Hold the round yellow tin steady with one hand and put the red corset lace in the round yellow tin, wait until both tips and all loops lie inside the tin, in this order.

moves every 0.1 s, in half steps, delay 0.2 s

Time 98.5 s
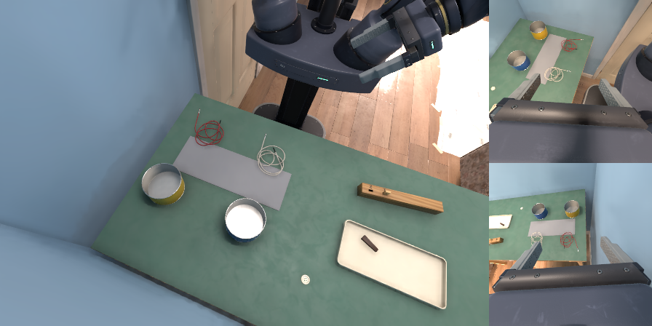C562 R475571398485566426405510528110e539517494 L563585355427568502511508599110e646508410

hold
R500502500 L496502498
R502504496500498500500 L489504494500500500496
R503510492500496500500 L477510489500498500500
R505516488500494500494 L463516482501498502493
R507524483500490500500 L447524472501496502500
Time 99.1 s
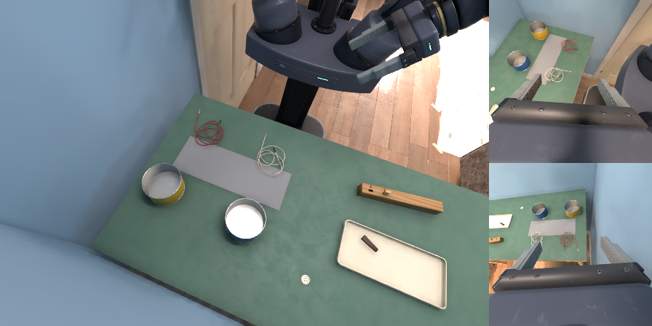C562 R475572397486566426404510528110e539517494 L562586354427568502511508599106e645508408

R510528478500488500493 L433530463500494503494
R513536473500486500500 L422536457501494504500
R515542468500484500494 L414538453501494504493
R515550463500480500500 L406542450503494503500
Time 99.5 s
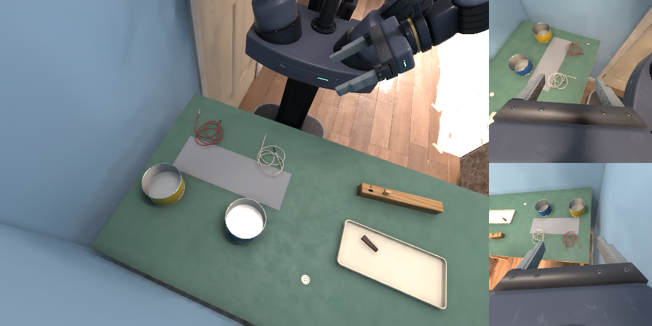C562 R477577394491566426403510521097e533515494 L550591348426567501507507599093e639507396

R515554460502480499493 L404542448503492503493
R514558458503482500500 L406542450501492504500
R511560461506486500495 L410540452501492504494
R508562461508490501500 L408540450501492504500
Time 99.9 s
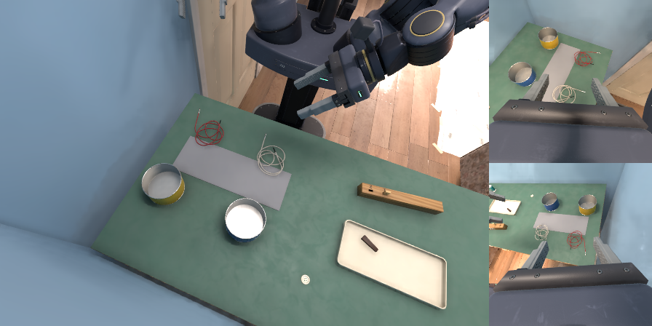C562 R480588386501567425401510508084e518512489 L531600337425566499503505600079e625510377

R504560462511494501495 L408540450501492504493
R501562465513498502500 L407540451501494504500
R495564467515502502495 L407540451501494504493
R491564468518504503500 L411538450500492503500
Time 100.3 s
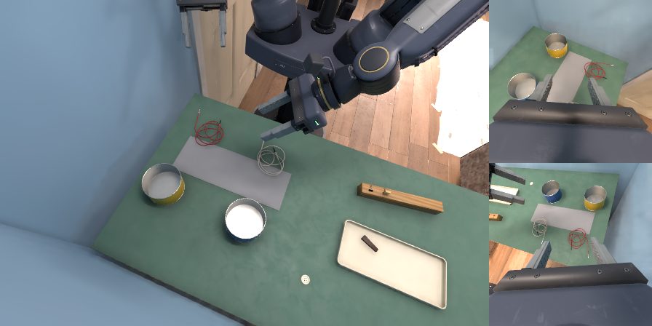C562 R481601377506572431400510501074e502508475 L512609327423564496498504600066e610519361

R491566468521508503495 L410540449501492504494
R489566470522510504500 L408540450501492504500
R486566469522512504496 L408540450501492504493
R486560472520512504500 L408538450501492504500
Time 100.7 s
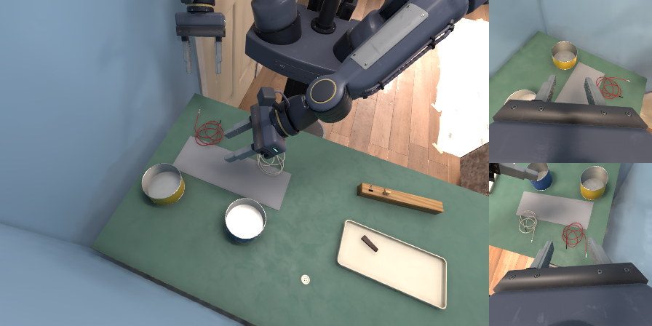C562 R479615370502581441400507507064e493507456 L493618317422562494494502600053e594530352

R489556475520510504496 L410540449501492504493
R492548478518508503500 L412538452501494504500
R491540481515508502500 L421534455498494504497
R492534485513508502500 L430530460500494503500
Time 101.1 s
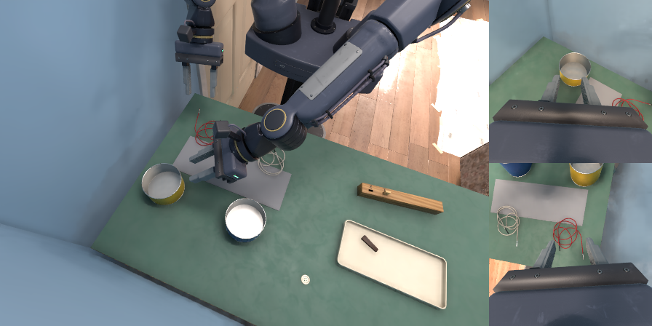C562 R476628364496589454401503515056e491509435 L474627307421561491489501599039e575545350

R495526488510506502500 L443524468500494503500
R499518493 L459514477500496503500
R499512496503502500500 L475508487
R502506499 L488502492
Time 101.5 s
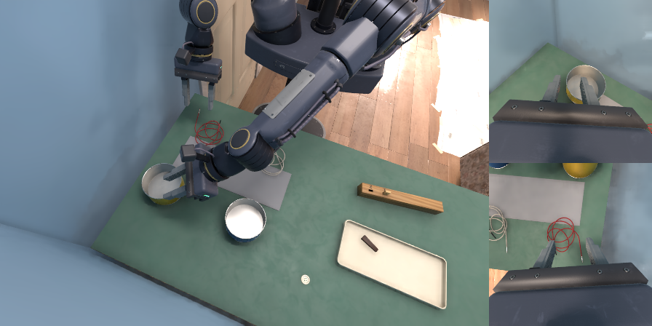C562 R474634361493592462402501520056e495512420 L460633299421560488486500599036e561562351

hold
R503498500501500502500
hold
hold
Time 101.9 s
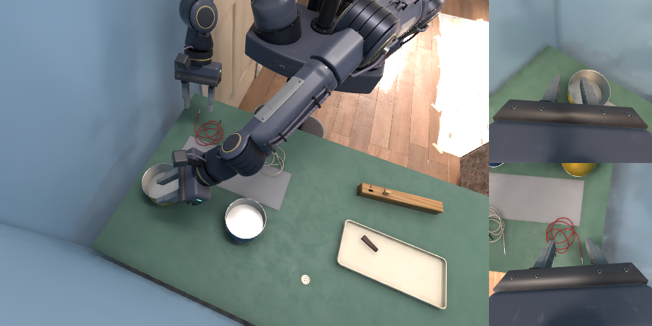C562 R474636361493592462402501520056e495513418 L457634297420559488485500599036e558568352

R501498502
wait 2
R503498503 L505496503
hold
R504496502
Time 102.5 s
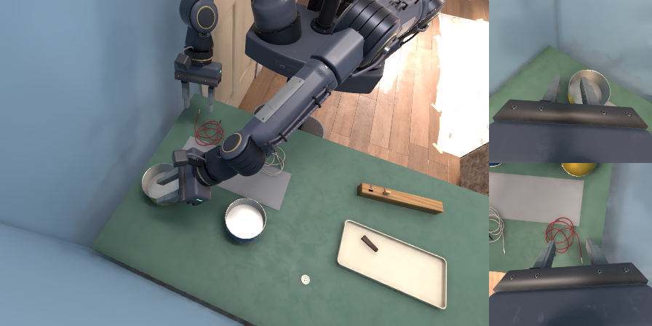C562 R474636360492593463402500520056e496513417 L457634297420559488485500599036e558568352

hold
hold
R500508500 L501502502
R500518497 L500508500
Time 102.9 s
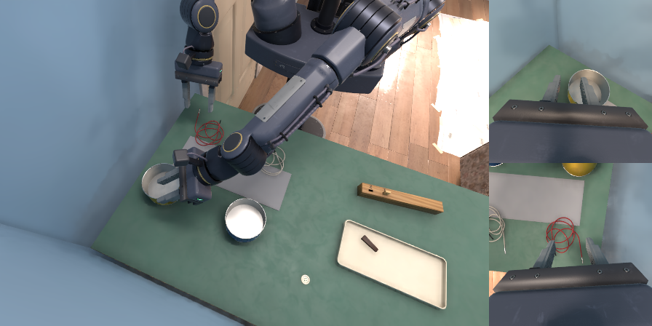C562 R475635361492593463402500520056e496513417 L458634297420559488485500599036e558567352

R499534490 L497516500
R498548486 L494522500
R498560483 L492530499
R500560484 L489532499
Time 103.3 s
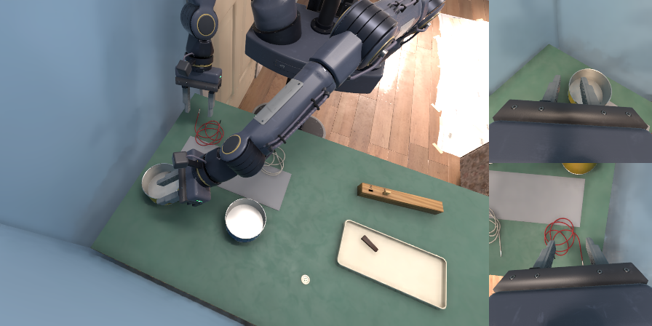C562 R474641359492593463402500520056e493515415 L457636297420559488485500599036e558569352

R501552489 L489532499
R500542494 L492528499
R500530497 L493522501
R503522500 L494516502
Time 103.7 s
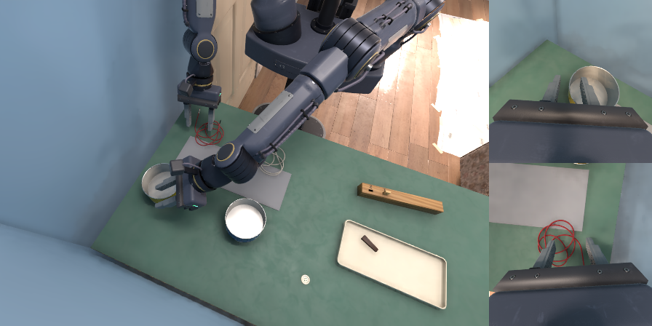C562 R474653356492593463402500520056e484524407 L454643297420559488485500599036e555577352

R503512500 L497510503
R501508502 L500506500
R501502502
hold
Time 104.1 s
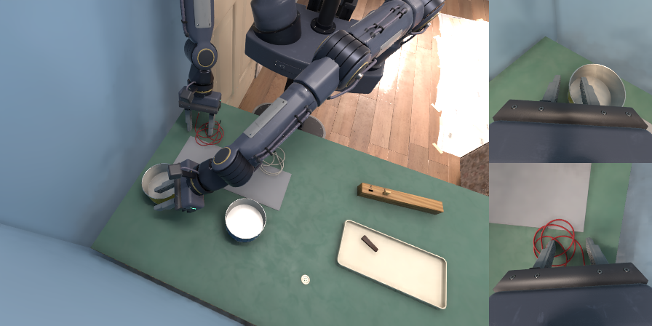C562 R473657356492593463402500520056e479529405 L453647297420559488485500599036e554584353

hold
L503496503501500502464
hold
hold
hold
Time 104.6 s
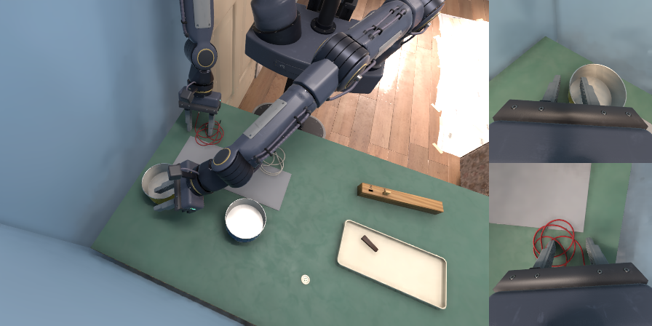C562 R473657356492593463402500520056e479529405 L452647297420559488485500599036e554585353

hold
hold
hold
hold
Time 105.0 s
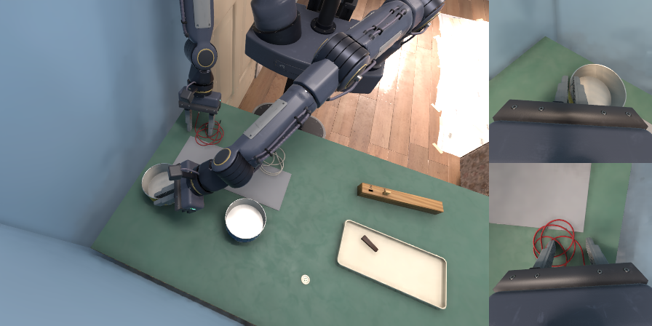C562 R473657356492593463402500520056e479529405 L452647297420559488485500599005e554585353

R501500502500500500460
R501500502500500500460
R501500502500500500460
R503500500500500500460
R503500500500500500463 L503498500
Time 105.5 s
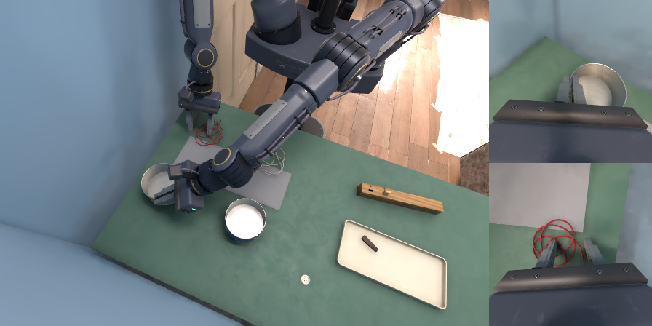C562 R473657356492592463402500520044e479529405 L452647297420559488485500599004e554585353

hold
hold
L504498502
hold
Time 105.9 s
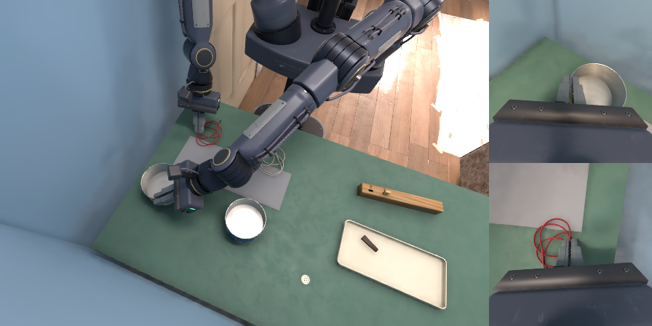C562 R473657356493593463402500520003e478529405 L452647297420559488485500599004e554586353

R503496500
R503490500
R501476502 L504498502
R500462500500498500500
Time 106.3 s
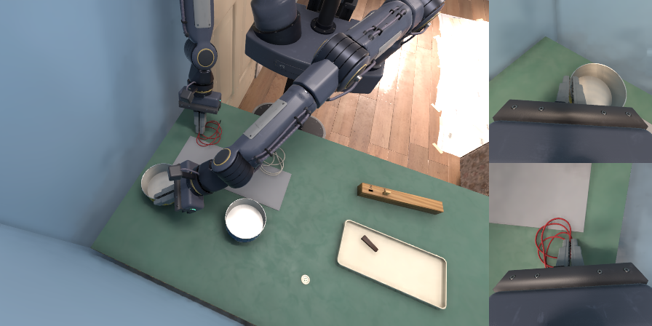C562 R473657356493593463402500520002e479529405 L452647296420559488485500599004e554585353

R500442497
R498428494498496501500
R494414490497494500500
R490408485497492500500
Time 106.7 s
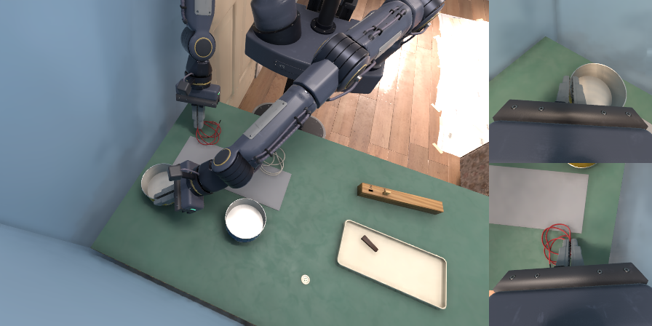C562 R473648355493592462402500519002e484523408 L452647296420559488485500599004e554585353

R483402475497492500500
R479404467498490501500e538472531
R474406461498490501500
R469410458496490501500
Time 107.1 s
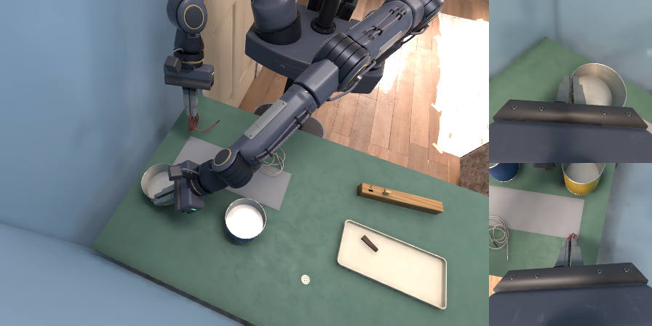C562 R471631352495592460401501514002e496514415 L452647296420559488485500599004e554585353

R469414455496490501500
R469418458496492501500
R476428463497492500500 L503498503
R481444472497494500500
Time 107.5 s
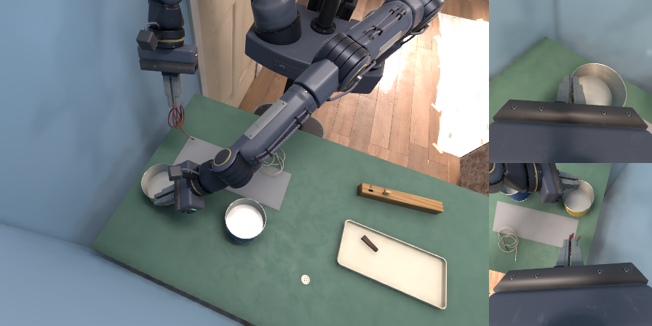C562 R464613344498591458400501507002e499511420 L452647296420559488485500599004e554585353

R489460481498496501500
R492474488
R498486494500498500500
hold
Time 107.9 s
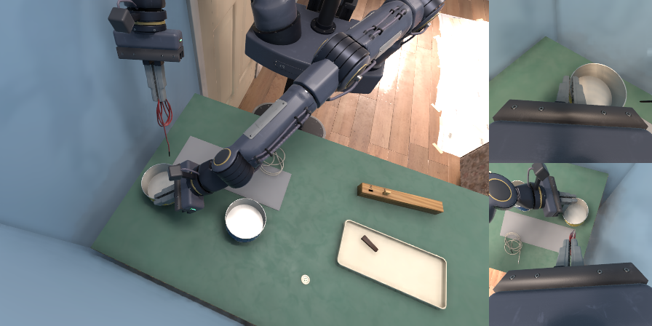C562 R460600337499590457400500502002e499511420 L452647296420559488485500599004e554585353

hold
hold
hold
hold
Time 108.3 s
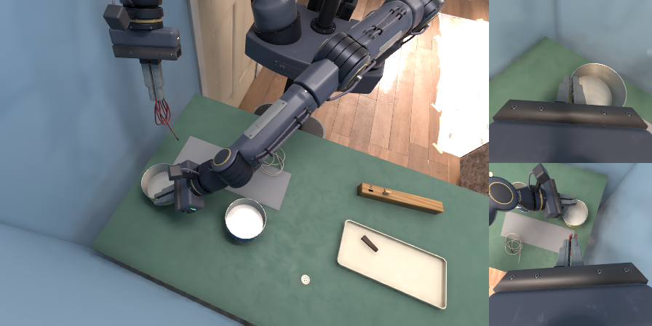C562 R459600336500590457400501502002e499511420 L452647296420559488485500599004e554585353

R504498502
hold
hold
hold
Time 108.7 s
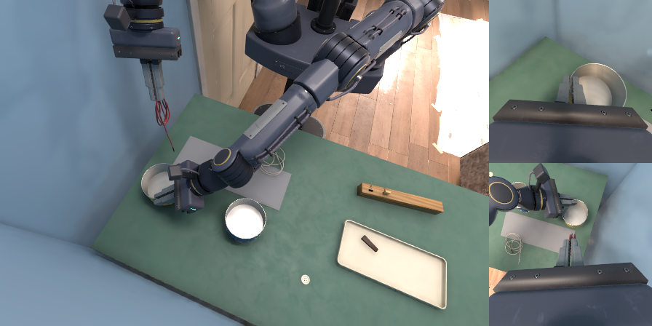C562 R459600336500590457400501502002e499511420 L452647297420559488485500599004e554585353

hold
hold
hold
hold
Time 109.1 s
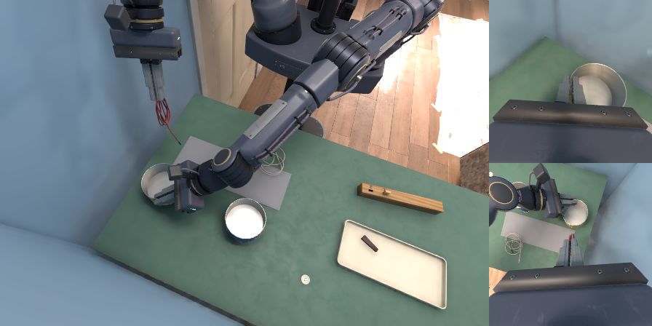C562 R459600336500590457400501502002e499511420 L452647297420559488485500599004e554585353

hold
hold
hold
hold
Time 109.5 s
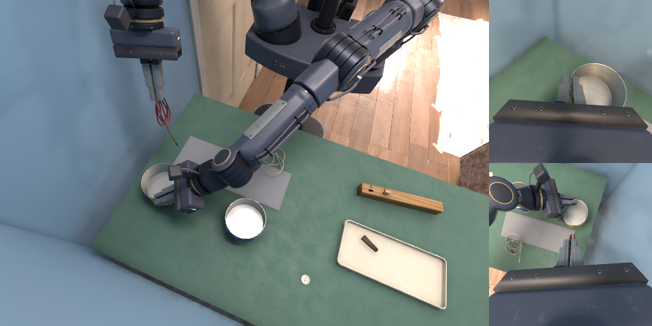C562 R459600336500590457400501502002e499511420 L452647297420559488485500599004e554585353

hold
hold
hold
hold
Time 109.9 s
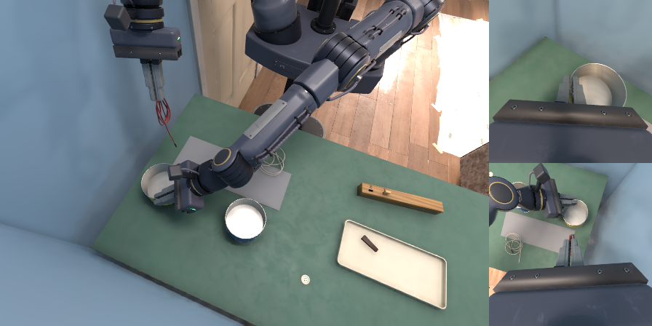C562 R459600336500590457400501502002e499511420 L452647297420559488485500599004e554585353

hold
hold
hold
hold
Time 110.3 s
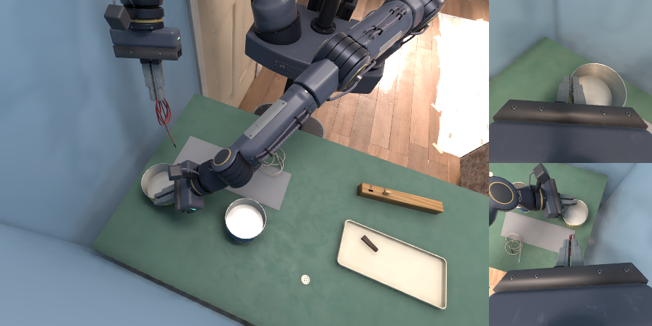C562 R459600336500590457400501502002e499511420 L452647297420559488485500599004e554585353

hold
hold
hold
hold
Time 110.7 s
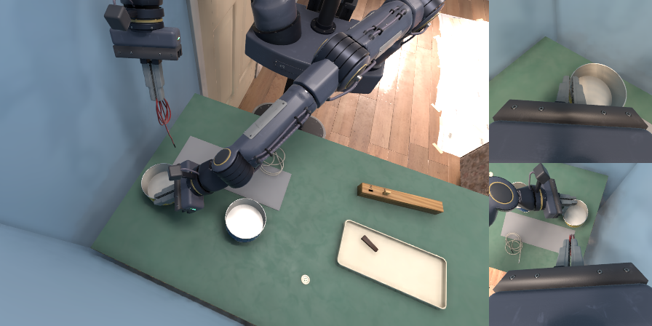C562 R459600336500590457400501502002e499511420 L452647297420559488485500599004e554585353

hold
hold
hold
hold
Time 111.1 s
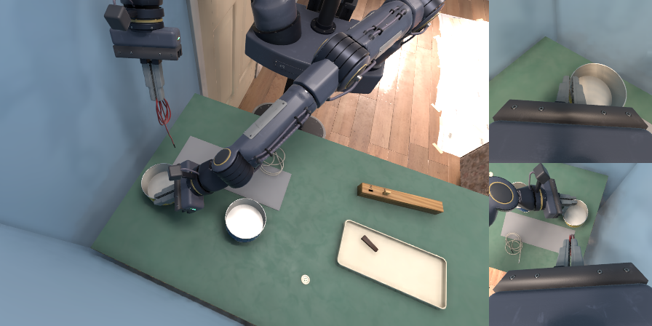C562 R459600336500590457400501502002e499511420 L452647297420559488485500599004e554585353

hold
hold
hold
hold
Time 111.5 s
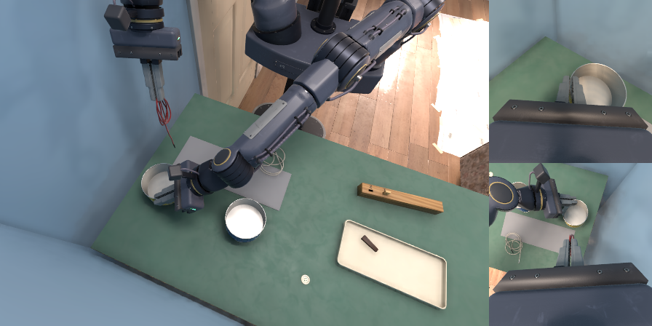C562 R459600336500590457400501502002e499511420 L452647297420559488485500599004e554585353

hold
hold
hold
hold
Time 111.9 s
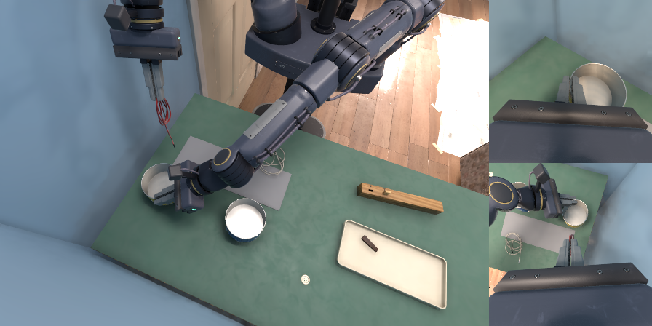C562 R459600336500590457400501502002e499511420 L452647297420559488485500599004e554585353

hold
hold
hold
hold
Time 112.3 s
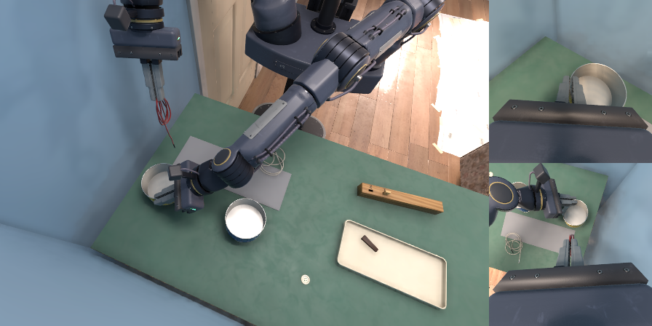C562 R459600336500590457400501502002e499511420 L452647297420559488485500599004e554585353

hold
hold
hold
hold
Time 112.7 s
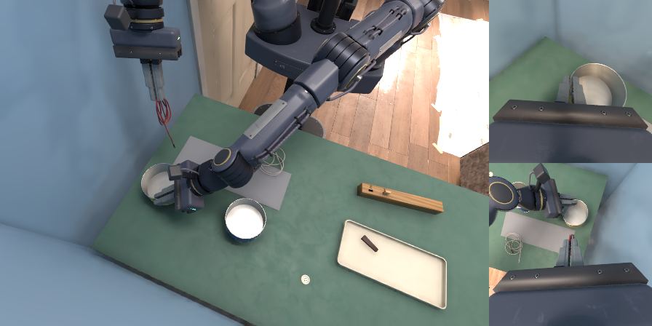C562 R459600336500590457400501502002e499511420 L452647297420559488485500599004e554585353

hold
hold
hold
hold
hold
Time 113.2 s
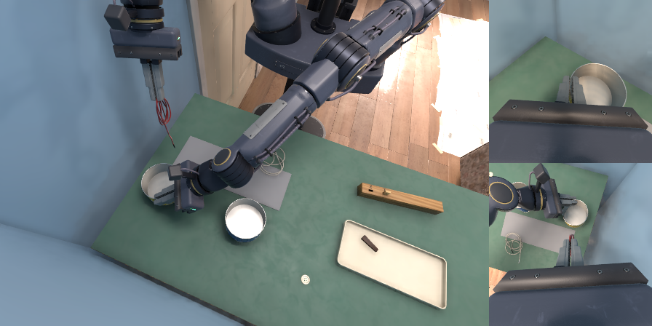C562 R459600336500590457400501502002e499511420 L452647297420559488485500599004e554585353

hold
hold
hold
hold
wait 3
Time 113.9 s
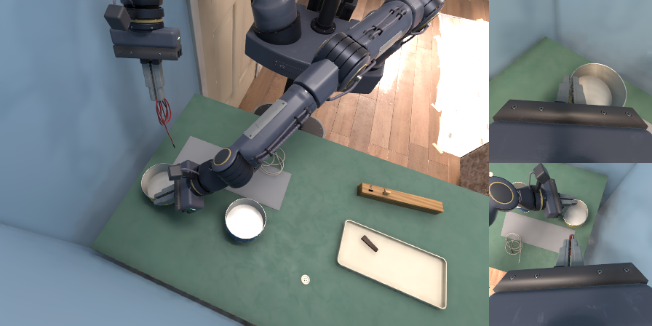C562 R459600336500590457400501502002e499511420 L452647297420559488485500599004e554585353

hold
hold
hold
hold
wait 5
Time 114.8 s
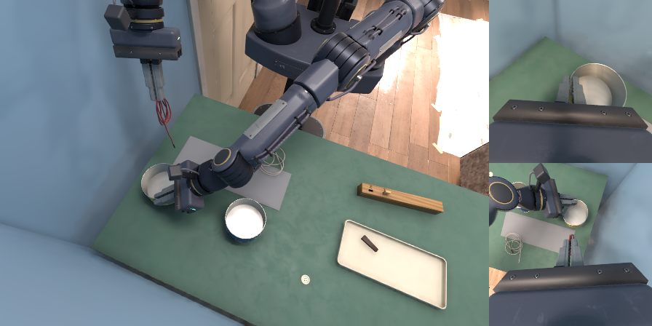C562 R459600336500590457400501502002e499511420 L452647297420559488485500599004e554585353

hold
hold
hold
hold
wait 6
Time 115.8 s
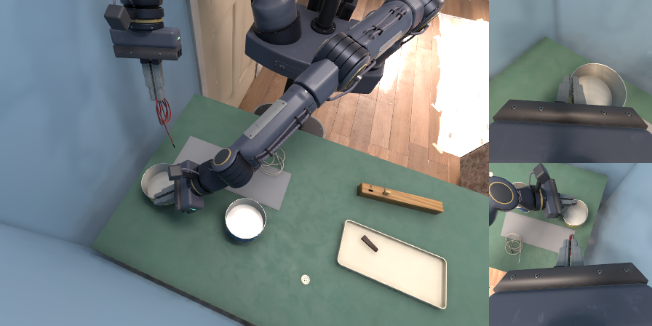C562 R459600336500590457400501502002e499511420 L452647297420559488485500599004e554585353

hold
hold
hold
hold
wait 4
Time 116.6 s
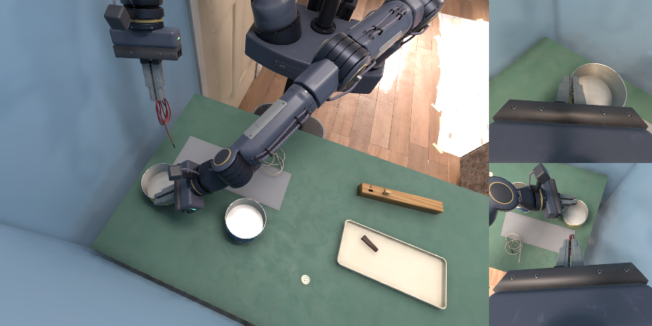C562 R459600336500590457400501502002e499511420 L452647297420559488485500599004e554585353

hold
hold
hold
hold
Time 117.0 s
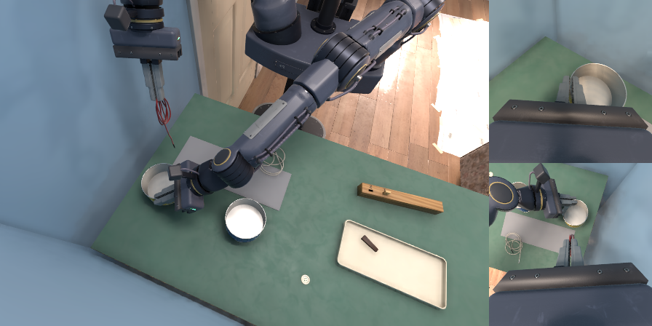C562 R459600336500590457400501502002e499511420 L452647297420559488485500599004e554585353

hold
hold
hold
hold
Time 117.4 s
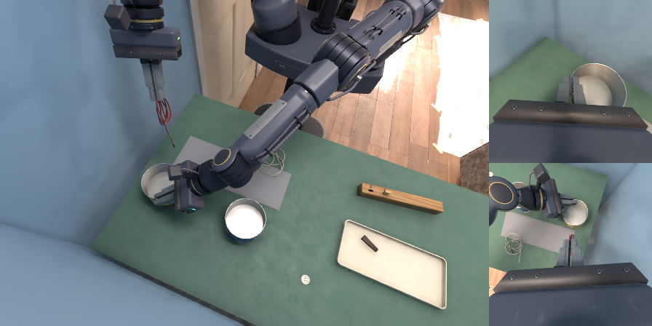C562 R459600336500590457400501502002e499511420 L452647297420559488485500599004e554585353

hold
hold
hold
hold
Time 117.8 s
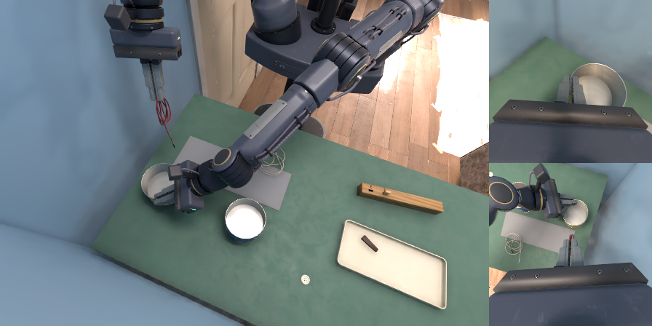C562 R459600336500590457400501502002e499511420 L452647297420559488485500599004e554585353

hold
hold
hold
hold
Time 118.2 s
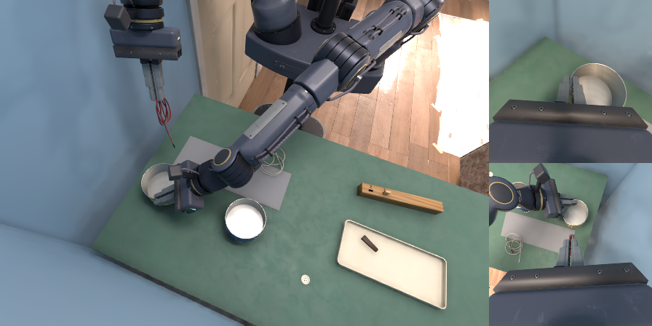C562 R459600336500590457400501502002e499511420 L452647297420559488485500599004e554585353

hold
hold
hold
hold
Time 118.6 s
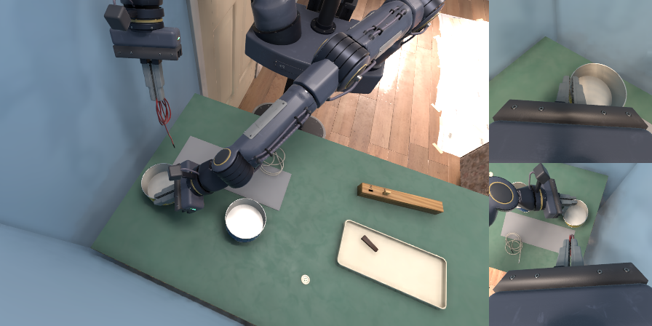C562 R459600336500590457400501502002e499511420 L452647297420559488485500599004e554585353

hold
hold
hold
hold
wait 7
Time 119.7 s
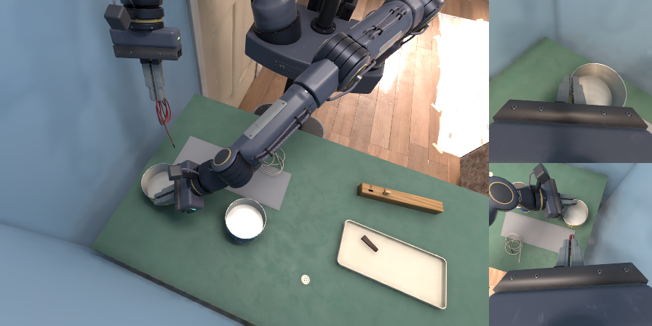C562 R459600336500590457400501502002e499511420 L452647297420559488485500599004e554585353

hold
hold
hold
hold
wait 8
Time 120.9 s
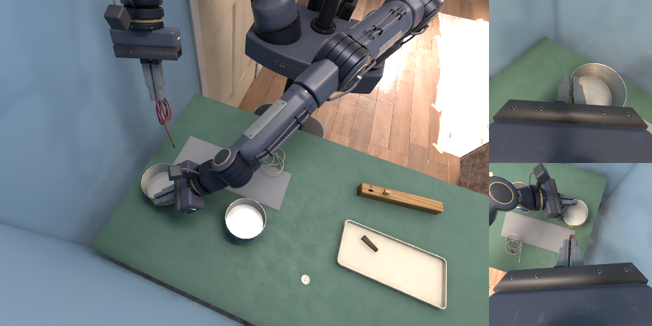C562 R459600336500590457400501502002e499511420 L452647297420559488485500599004e554585353

hold
hold
hold
hold
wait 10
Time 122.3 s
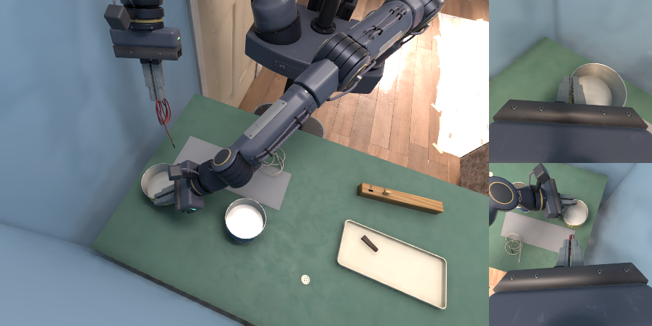C562 R459600336500590457400501502002e499511420 L452647297420559488485500599004e554585353

hold
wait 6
R506496498
R506492492
R505486485498498501500
